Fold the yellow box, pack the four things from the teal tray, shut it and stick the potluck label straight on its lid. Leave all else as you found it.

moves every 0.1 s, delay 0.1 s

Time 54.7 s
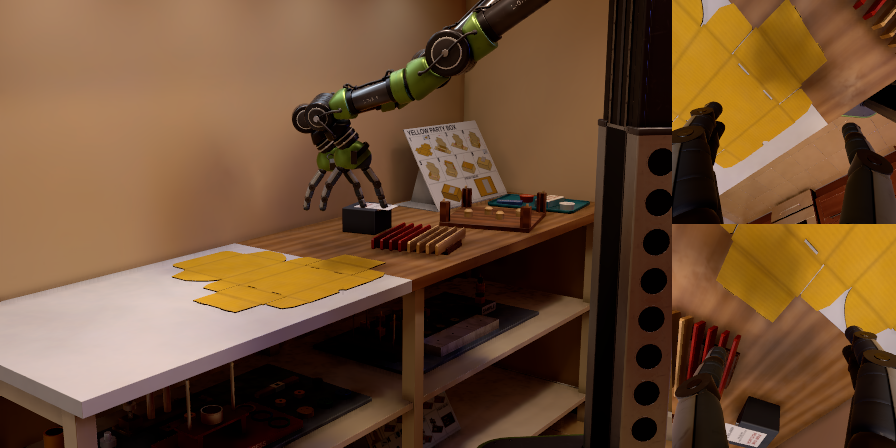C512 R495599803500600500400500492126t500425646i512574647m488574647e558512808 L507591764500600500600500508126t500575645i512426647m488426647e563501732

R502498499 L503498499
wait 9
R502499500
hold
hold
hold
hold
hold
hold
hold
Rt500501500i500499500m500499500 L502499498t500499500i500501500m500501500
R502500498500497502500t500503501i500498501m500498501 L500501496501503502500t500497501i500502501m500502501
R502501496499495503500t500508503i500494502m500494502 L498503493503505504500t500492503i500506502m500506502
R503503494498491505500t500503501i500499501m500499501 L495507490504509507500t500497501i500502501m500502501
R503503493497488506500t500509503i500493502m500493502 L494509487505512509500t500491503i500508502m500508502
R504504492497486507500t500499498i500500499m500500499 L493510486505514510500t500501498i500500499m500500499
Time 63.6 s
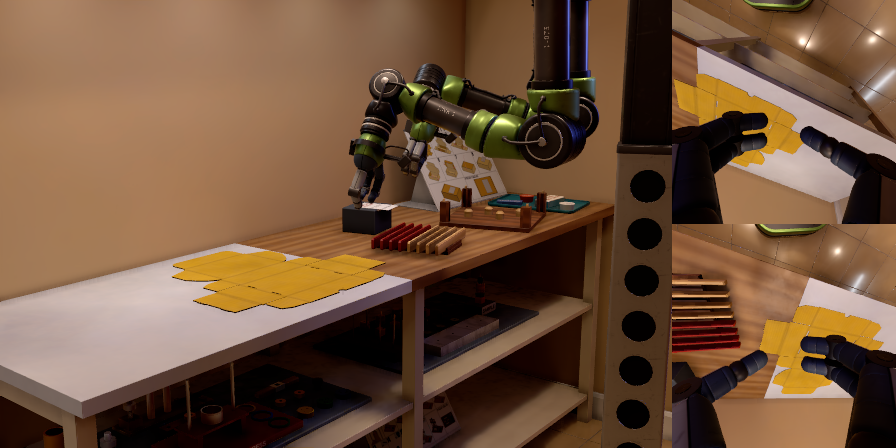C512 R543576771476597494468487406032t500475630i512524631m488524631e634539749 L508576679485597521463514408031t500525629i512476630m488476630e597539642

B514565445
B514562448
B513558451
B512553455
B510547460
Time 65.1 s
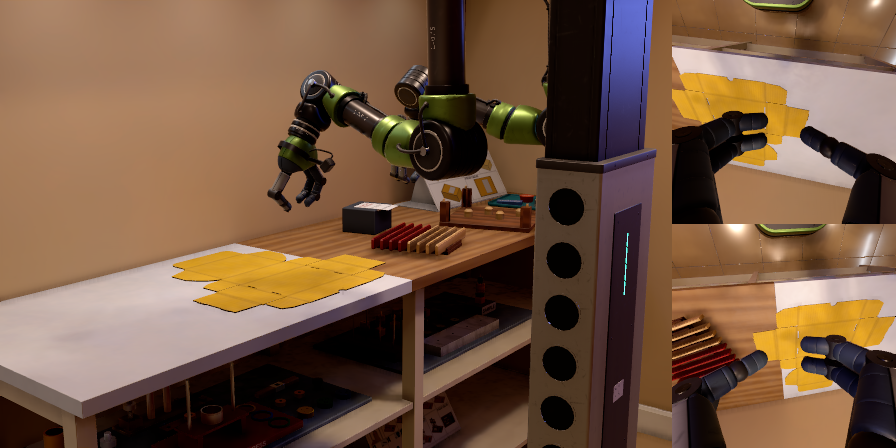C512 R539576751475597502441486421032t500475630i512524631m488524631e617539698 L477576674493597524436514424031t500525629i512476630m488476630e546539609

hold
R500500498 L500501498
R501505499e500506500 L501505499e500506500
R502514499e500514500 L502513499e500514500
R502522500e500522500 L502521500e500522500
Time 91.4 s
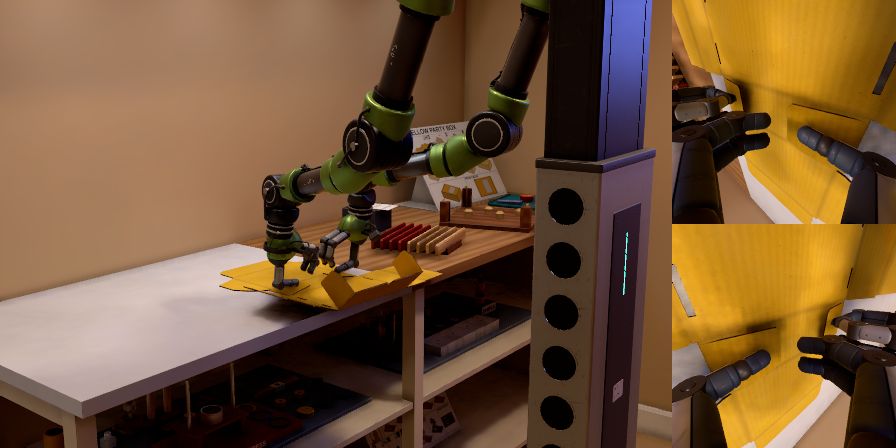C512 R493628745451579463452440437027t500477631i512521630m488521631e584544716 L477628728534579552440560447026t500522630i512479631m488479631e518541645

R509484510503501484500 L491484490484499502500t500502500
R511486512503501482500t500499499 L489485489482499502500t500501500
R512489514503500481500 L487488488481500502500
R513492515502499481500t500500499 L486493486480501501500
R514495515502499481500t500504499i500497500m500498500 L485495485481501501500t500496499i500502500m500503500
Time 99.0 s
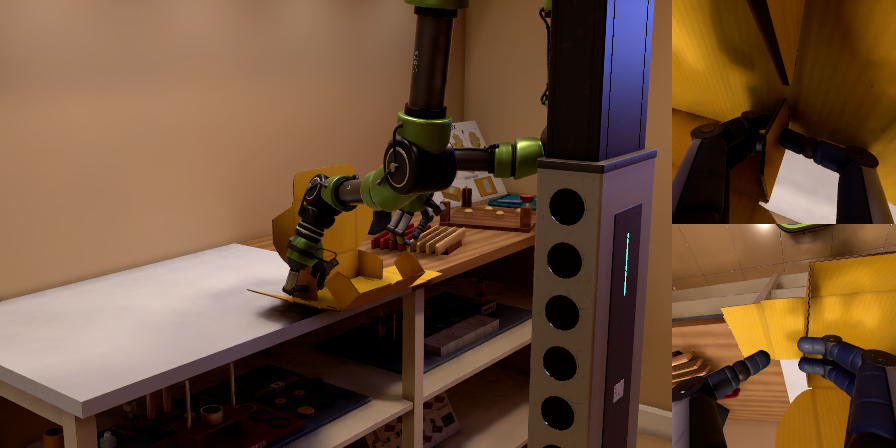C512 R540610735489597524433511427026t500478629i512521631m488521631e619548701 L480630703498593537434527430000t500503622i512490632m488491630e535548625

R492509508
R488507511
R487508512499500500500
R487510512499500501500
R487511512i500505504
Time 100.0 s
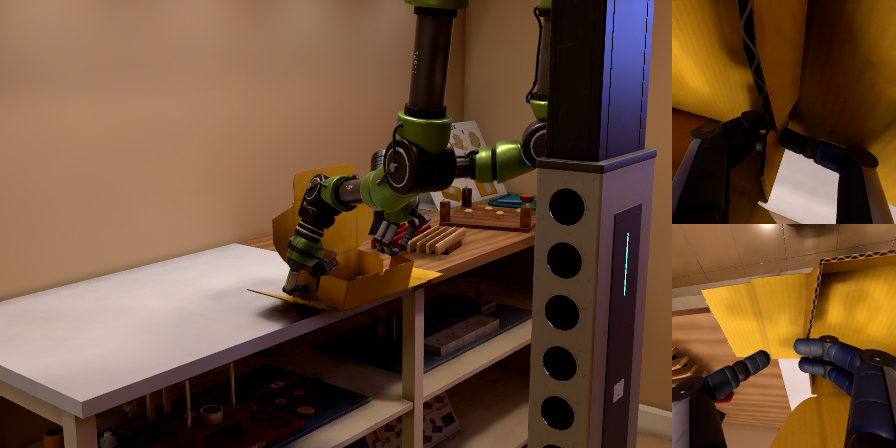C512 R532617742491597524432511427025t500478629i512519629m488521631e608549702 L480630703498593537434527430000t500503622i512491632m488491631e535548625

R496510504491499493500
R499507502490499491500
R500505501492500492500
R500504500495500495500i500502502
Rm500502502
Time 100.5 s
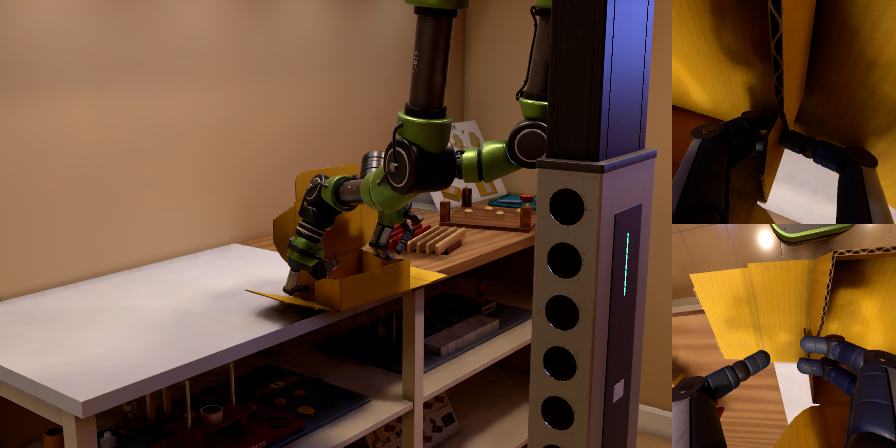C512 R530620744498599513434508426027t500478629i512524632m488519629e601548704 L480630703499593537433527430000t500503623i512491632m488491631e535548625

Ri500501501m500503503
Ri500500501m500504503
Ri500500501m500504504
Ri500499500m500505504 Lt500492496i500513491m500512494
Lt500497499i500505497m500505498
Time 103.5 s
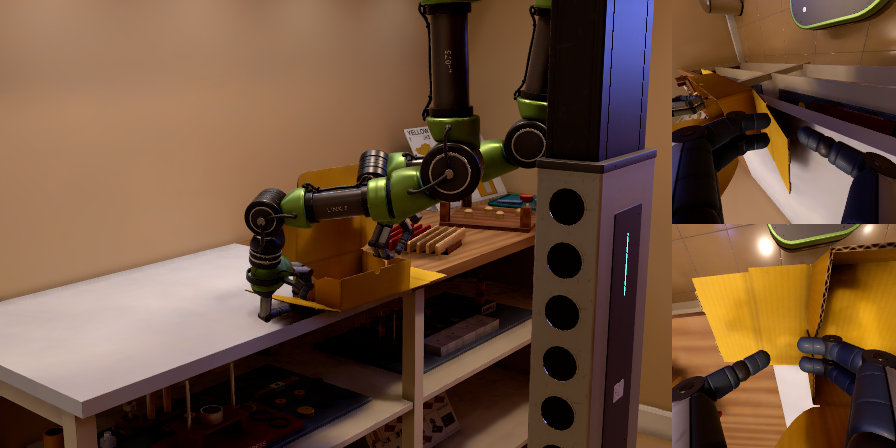C512 R530620744500599511434508425027t500478629i512521631m488522631e600548704 L476623657537570561440568458026t500522629i512479631m488479631e549548614

L507518515
L511508521499500500500
L508495520499500499500
L503485516
Rm500503502 L497478512498500498500
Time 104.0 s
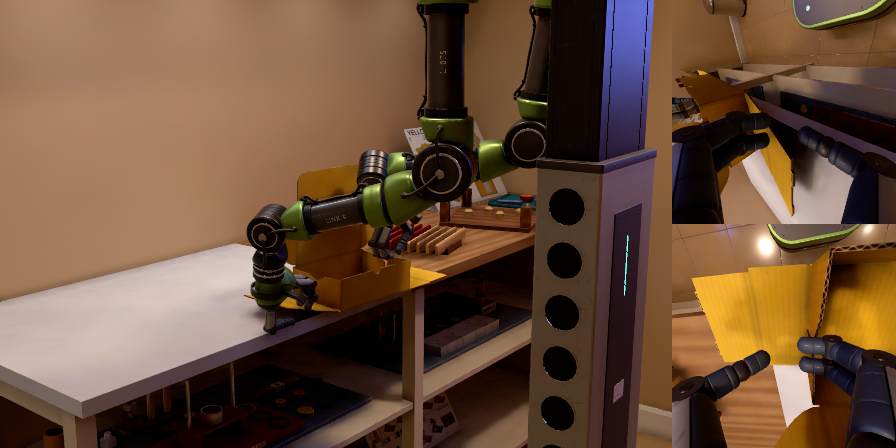C512 R530620744499599511434508425027t500478629i512521631m488522631e600548704 L479629663538569561441569458026t500522629i512479631m488479631e546548614

L495477511498500498500t500501500i500499500m500499500
L493478514498500498500
L493480516499500498500t500502500
L492481518500500498500i500499500m500499500
L492482519500500498500t500502500i500498500m500498500
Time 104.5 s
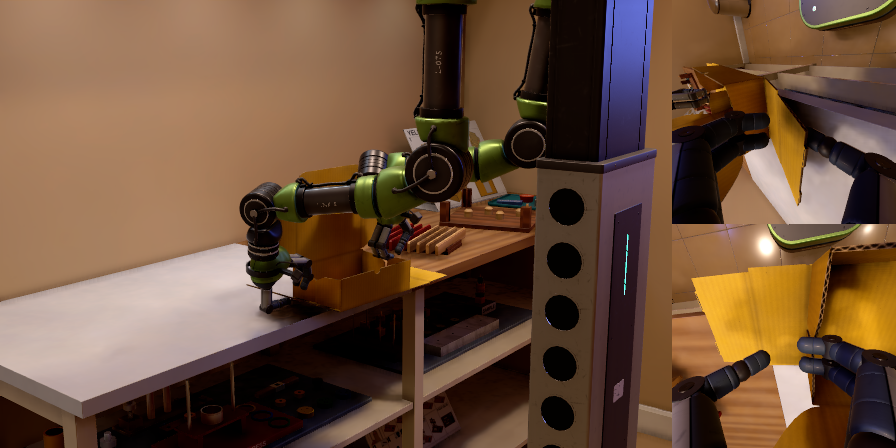C512 R530620744500599511434508425026t500478629i512521630m488522631e600548704 L476620669540570560443570456029t500524629i512478631m488478631e543549614

L494482519500500497500
Rm500502502 L495481520t500503500i500497500m500497500
L499481520501501497500
Ri500501502m500502503 L502481520502501498500t500504500i500497500m500497500
L505482519502501497500
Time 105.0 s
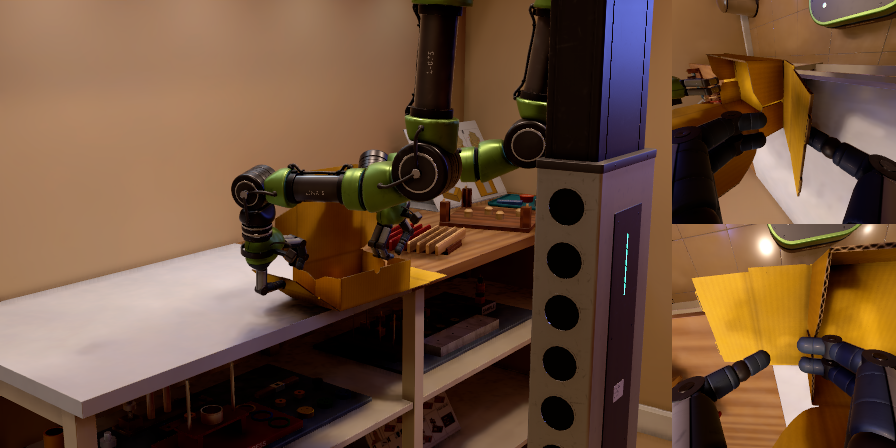C512 R530620744500599511434508425026t500478629i512521630m488521631e600548704 L474612677542568560446572457035t500527630i512475631m488475631e538549617

L507483518502500497500
L506487513502500498500i500499500
Ri500503501
hold
Lt500499500
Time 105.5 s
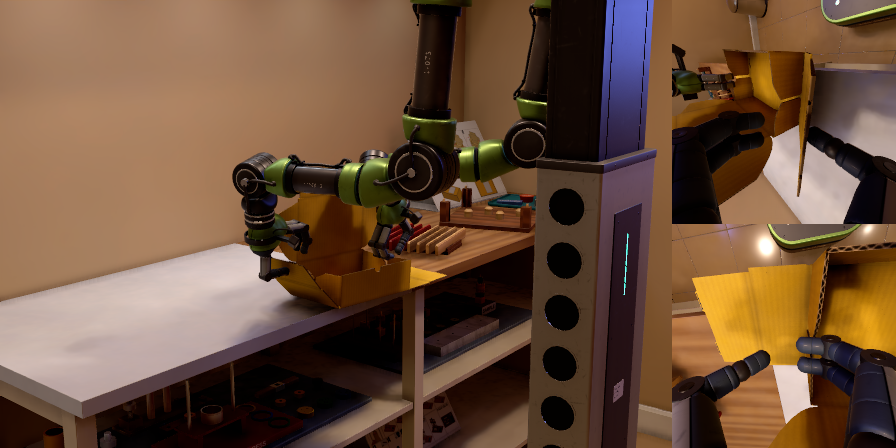C512 R530620744500599511434508425025t500478629i512520631m488520631e600548704 L476606683544566561447574459040t500530630i512473631m488473631e537548617

Rm500504502
Lt500498500
Rm500505502
Rm500505503
Ri500502502 L501500501
hold
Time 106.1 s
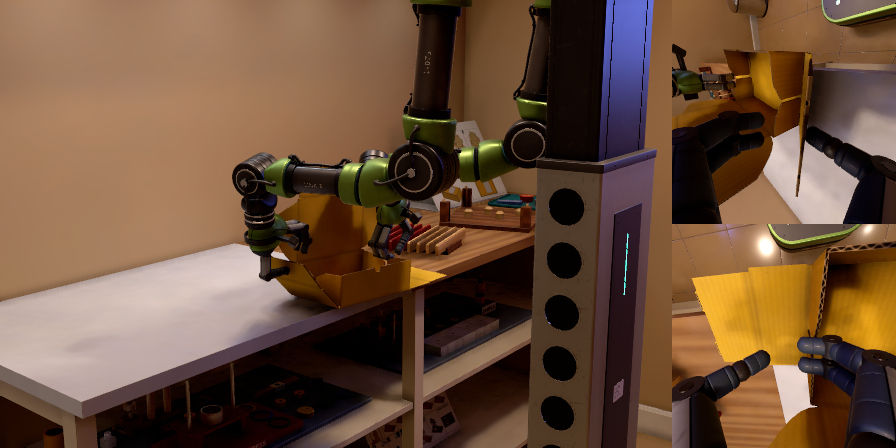C512 R530620744500599511434508425026t500478629i512521630m488521630e600548704 L476606683544565561447574459038t500529630i512473631m488473631e537548617

hold
hold
L502497503500501500500i500499500m500499500
L504494506501501499500t500501500i500498500m500498500
L507490511502501498500t500502499
L509488514502501498500t500503499i500498500m500497500
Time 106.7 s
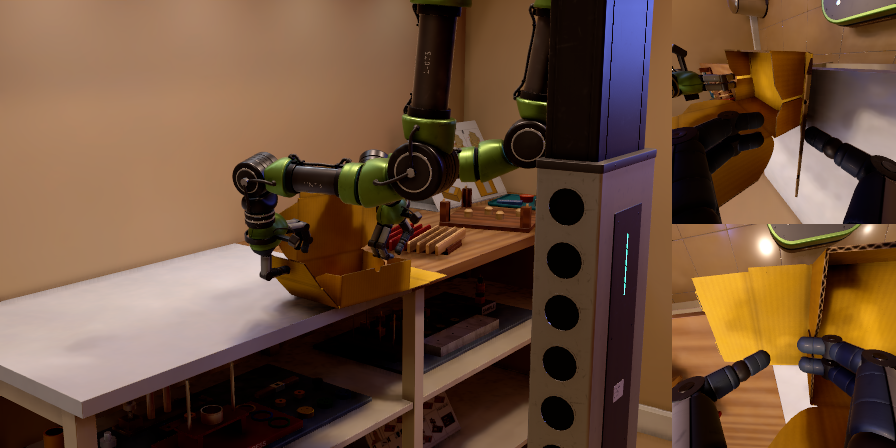C512 R529620744500599511434508425026t500478629i512521631m488522631e600548704 L476606684545565561447575459039t500529630i512472631m488472631e537548618

L511488516503502497500i500498500
Rm500503503 L512489516504502496500t500502500i500498500
L514491516505502495500
L514491515506501495500
Ri500502501 L513493513505501495500
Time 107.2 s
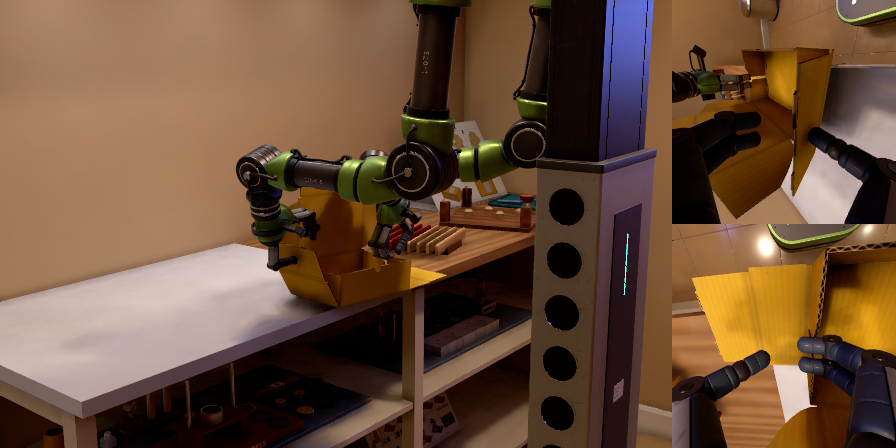C512 R529620744500599511434508425026t500478629i512521631m488521631e600548704 L481601690549560563450579464046t500532629i512470631m488470631e536548618

L511495510504501496500
L507497506
L504498503
Ri500502501 L502499501t500500501
hold
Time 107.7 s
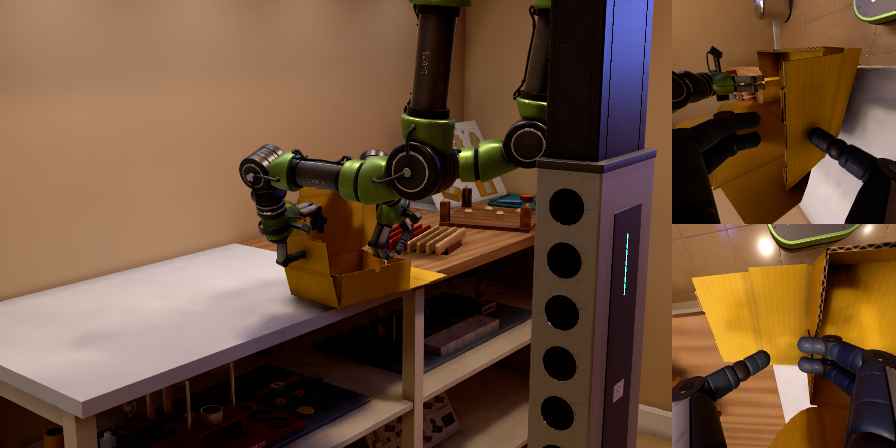C512 R529620744500599511434508425026t500478629i512521631m488521631e600548704 L484599694553554565454583469046t500533629i512469631m488470631e536548618

hold
L503500502501500499500
L505499504503500498500
L508499507504501496500t500499500
L509498509505501495500
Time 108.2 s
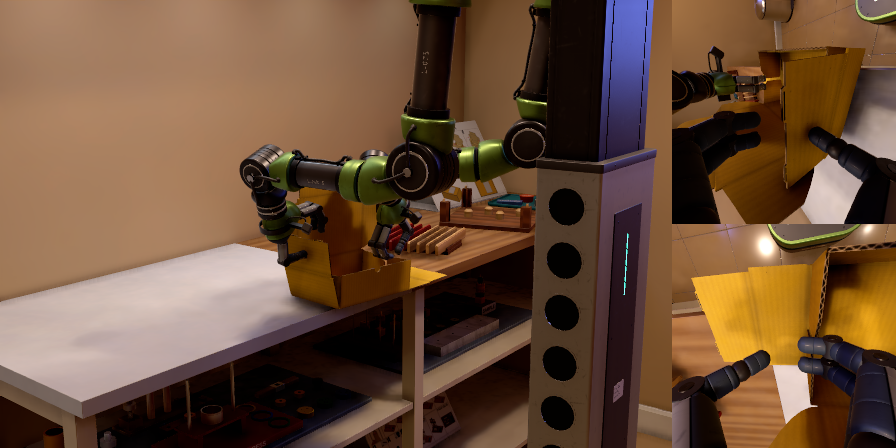C512 R529620744500599511434508425026t500478629i512522631m488521631e600548704 L485599695553553566455584470046t500533630i512469631m488470631e536548618

Rm500504502 L510498510506501494500
L510499510508501493500t500499500
Ri500501501 L510502510508502492500
Rm500504503 L509504508508502492500t500499500
L506504506506501494500
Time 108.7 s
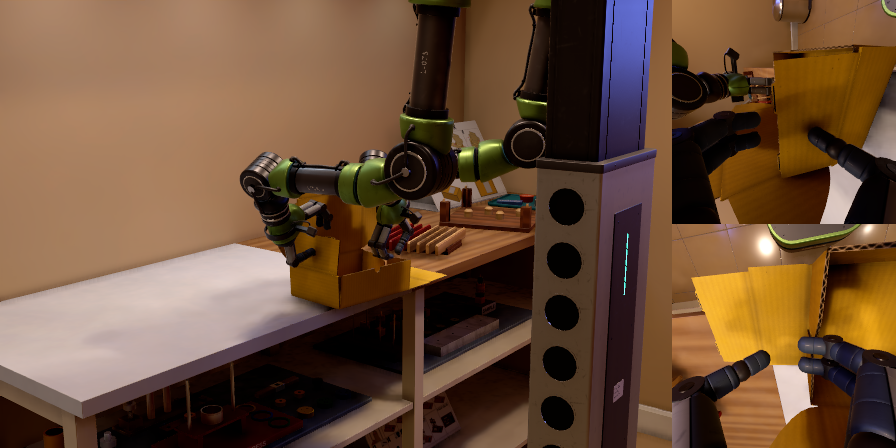C512 R529620744500599511434508425027t500478629i512522631m488521630e600548704 L489598699559542569462590479046t500532630i512469631m488470631e535548619

hold
hold
L502500501
hold
hold
R502504500501500500500 L503503503499500501500t500499501i500501500m500501500
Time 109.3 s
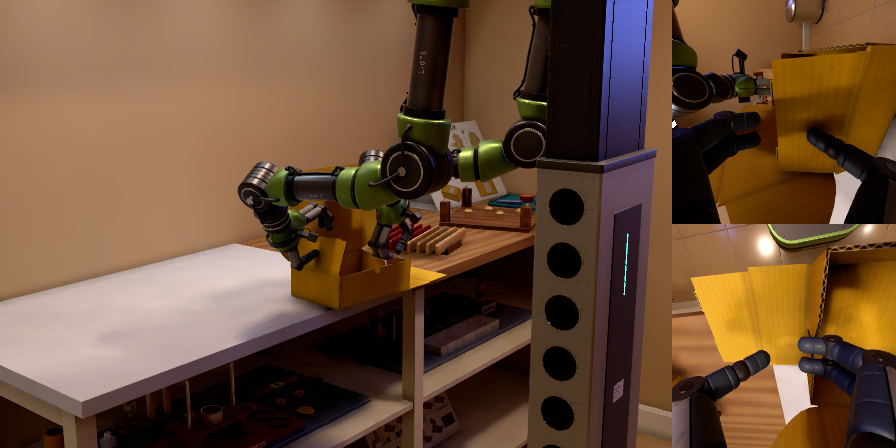C512 R529620744500599511434508425026t500478629i512522631m488521630e600548704 L490599700562535571466593484045t500531629i512469631m488470631e534548619

R502505500502500501500i500500501 L504506504498500502500t500496501i500504500m500504500
R502505500503500502500 L505509505496499504500t500496499i500503499m500504499
R502505500504500503500 L504509504495499505500t500492497i500507498m500507498
R502504500504500503500 L504509504494499507500t500487494i500511496m500512496
R502504500504500503500 L504509504492499508500t500487494i500511496m500511496
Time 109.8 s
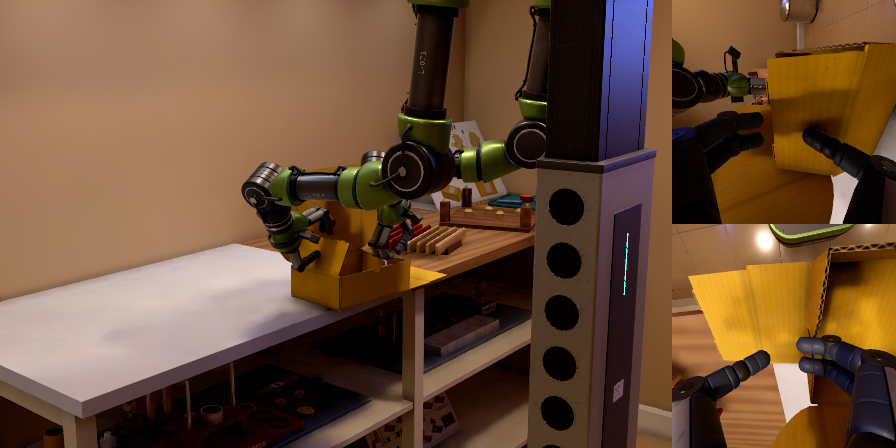C512 R529620744497599513434508426026t500478629i512520630m488522631e602548704 L491602701560539570463591480035t500526628i512473630m488474630e535548619

Ri500503502m500503503 L504509503490498510500t500487494i500512496m500512496
L504507503489498510500t500492498i500509498m500508498
L503505502492498508500t500509508i500494506m500495504
Ri500504502m500502502 Lt500512508i500490507
Li500488508
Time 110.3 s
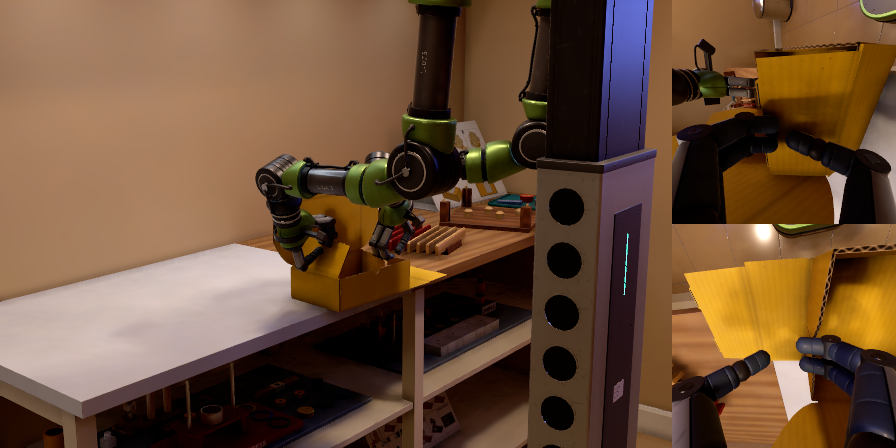C512 R529620744493598516433508426026t500478629i512520630m488522632e603548703 L491605702552555565453582468007t500511623i512487626m488487627e537548618

Lt500508504i500496502
Rm500501501 Lt500507503i500500499
Ri500503502 Lt500506504i500502498
Lt500506503
Lt500505503
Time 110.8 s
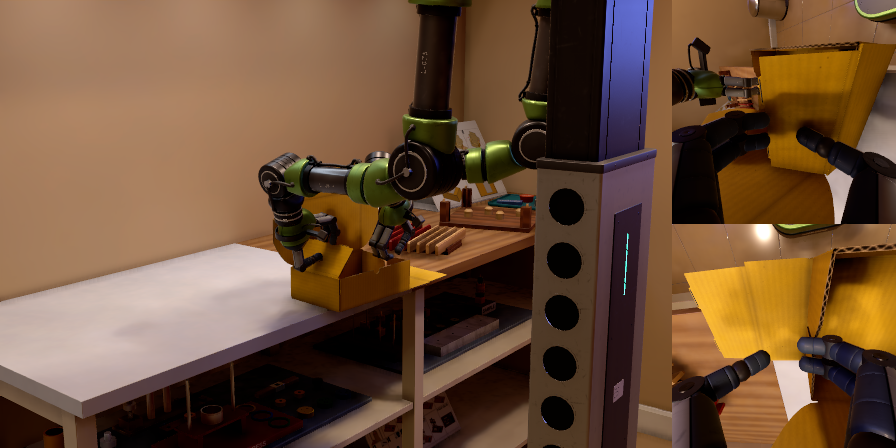C512 R529620744493598516433508426026t500478629i512521630m488522631e603548703 L491605702551557564452581467025t500521628i512478631m488479631e538548618

hold
Rm500501501
Lt500504502
R502505500501500499500i500503503 L501501500499500501500t500500501i500503500m500502500
R502504500502500500500 L501503501496499504500t500498499i500502499m500502499
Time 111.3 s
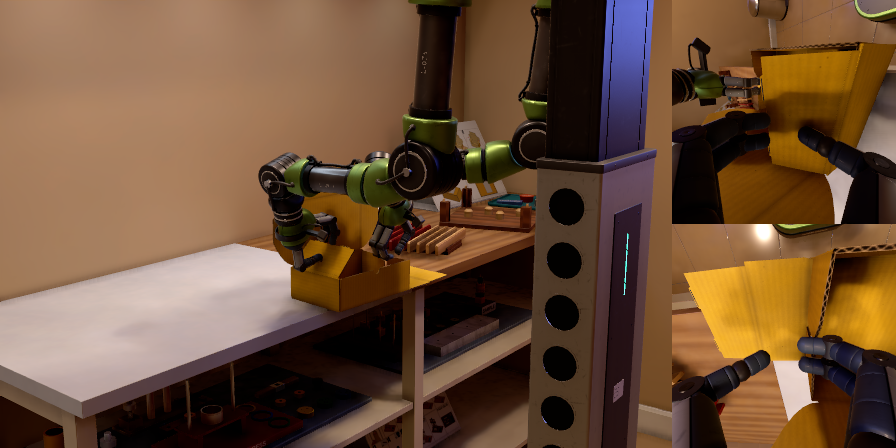C512 R529620744493598516433508426026t500478629i512521630m488521631e603548703 L491605702551557564452581467026t500522630i512479631m488479631e538548618

R502504500502500501500 L502505501492498508500t500494497i500505498m500505498
R502504500503500502500 L503506502491498509500t500489494i500508496m500508496
R502504499503500502500 L503505502491499509500t500488494i500509496m500509496
R502504499503500502500 L502503502494499506500t500488494i500510496m500510496
R502504499503500502500 Lt500494498i500506499m500506499
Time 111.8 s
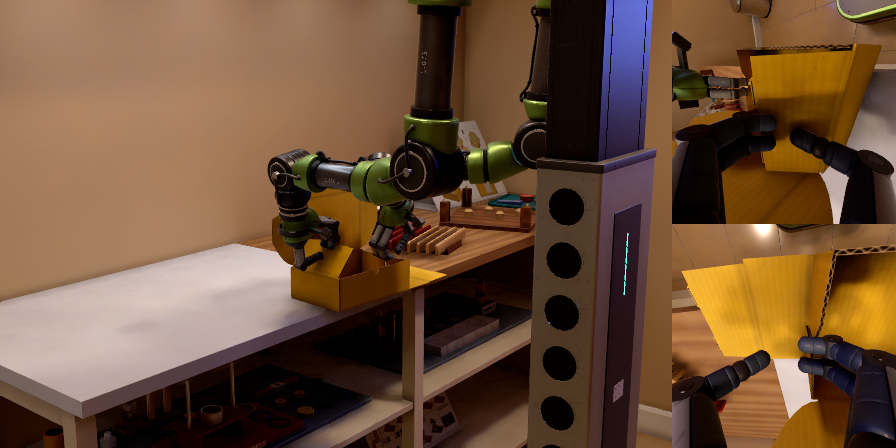C512 R529620744491598519433508426026t500478629i512522631m488521630e605548703 L491607702544567559446573458009t500512624i512486627m488487627e539549618

Ri500502501 Lt500508507i500496505m500495504
Lt500510508i500492507m500493505
Rm500502501 Li500490507
Lt500505503i500493504
Lt500504502i500495502
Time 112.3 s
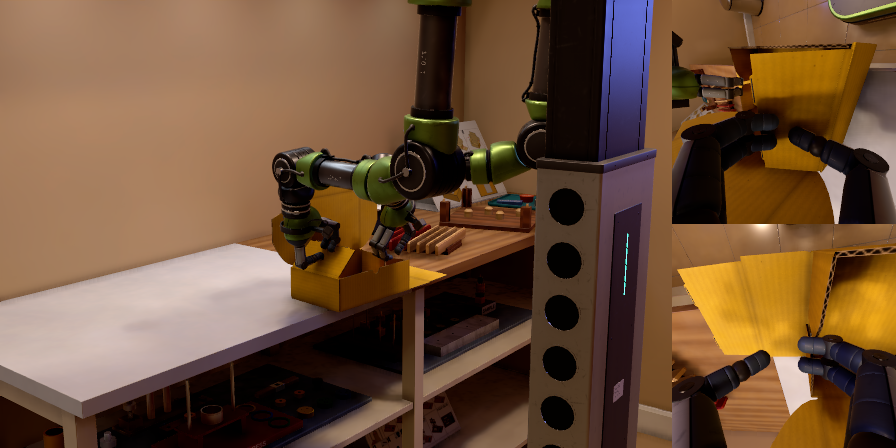C512 R529620744489597521432508427026t500478629i512522631m488521630e606549702 L491608703542570558444570456011t500514628i512486631m488486630e539549618

Ri500501501 Lt500504502
Rm500503502
L502501500498500502500t500504502
L502502501495499505500i500500499
L503503502491498509500i500501499
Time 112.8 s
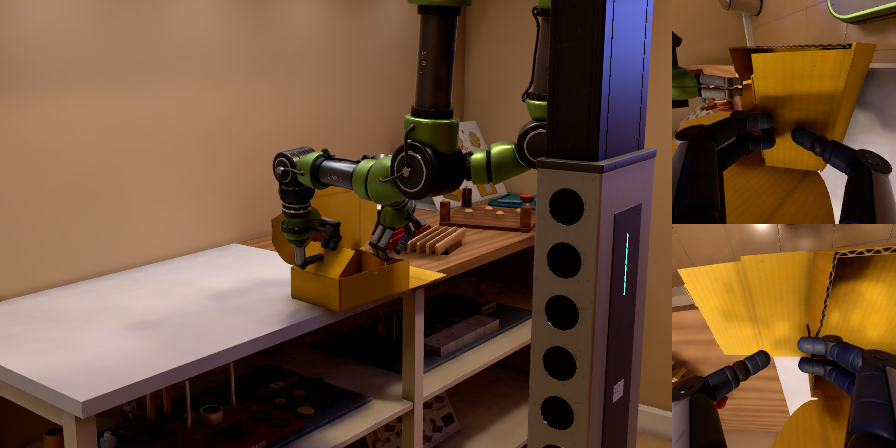C512 R529620744489597521432508427026t500478629i512521631m488521630e606548702 L491608703541571557443569455016t500516629i512481632m488485631e539549618

L503504503487498512500t500504502i500501499m500499500
L503505502485497514500i500501499
L502504502484497515500t500506502i500500499m500497500
L501504501484497515500t500507502i500499499m500497500
L500503500484497514500
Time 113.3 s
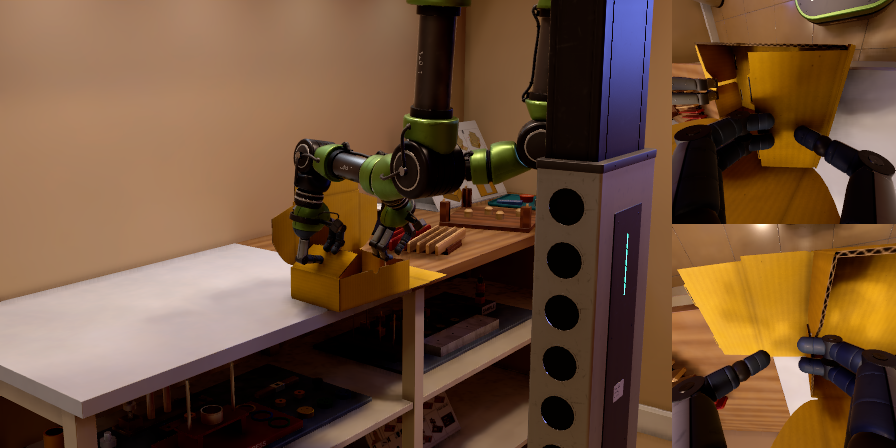C512 R529620744489597521432508427026t500478629i512521631m488521630e606548702 L492610703525587543435548441020t500520630i512482630m488483631e539548619

L499503499487498512500t500507500i500495500m500496500
L499502499491499508500t500500499m500497500
L499503498494499505500t500501498i500492501m500495500
L499502498496499503500t500499499i500493501
L499502498497499503500t500503499i500490501m500494500
